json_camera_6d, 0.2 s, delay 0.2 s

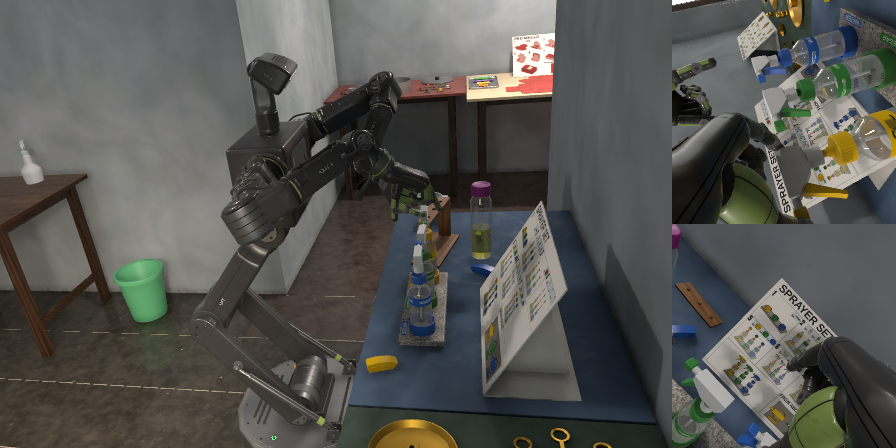R 192 -30 1317, 22 89 41, 97 -22 -6, 64, tips 15 -7 124, 15 100 125, 6 43 74, -10 40 66, -22 39 59. L 232 -46 1510, 91 42 -1, 20 -41 89, 50, tips 16 -2 125, 16 -89 126, 6 -45 62, -10 -43 56, -22 -42 51. Base. Camera 1642, -11 -90 -41
{"right": {"position": [0.192, -0.030, 1.317], "rotation": [-0.040, -0.412, 0.910, 0.975, -0.216, -0.055], "gripper": 0.064, "thumb": [0.015, -0.007, 0.124], "index": [0.015, 0.100, 0.125], "middle": [0.006, 0.043, 0.074], "ring": [-0.010, 0.040, 0.066], "little": [-0.022, 0.039, 0.059]}, "left": {"position": [0.232, -0.046, 1.510], "rotation": [-0.365, 0.809, 0.461, 0.202, -0.414, 0.887], "gripper": 0.050, "thumb": [0.016, -0.002, 0.125], "index": [0.016, -0.089, 0.126], "middle": [0.006, -0.045, 0.062], "ring": [-0.010, -0.043, 0.056], "little": [-0.022, -0.042, 0.051]}, "base": [0.000, 0.000, 0.000]}

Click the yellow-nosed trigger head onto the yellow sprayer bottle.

{"right": {"position": [0.192, -0.030, 1.317], "rotation": [-0.039, -0.410, 0.911, 0.975, -0.216, -0.055], "gripper": 0.064, "thumb": [0.016, -0.007, 0.125], "index": [0.015, 0.100, 0.125], "middle": [0.006, 0.043, 0.074], "ring": [-0.010, 0.041, 0.065], "little": [-0.021, 0.039, 0.059]}, "left": {"position": [0.232, -0.035, 1.515], "rotation": [-0.366, 0.807, 0.462, 0.203, -0.416, 0.887], "gripper": 0.035, "thumb": [0.020, -0.046, 0.118], "index": [0.019, -0.046, 0.117], "middle": [0.006, -0.045, 0.062], "ring": [-0.011, -0.042, 0.057], "little": [-0.021, -0.041, 0.052]}, "base": [0.000, 0.000, 0.000]}
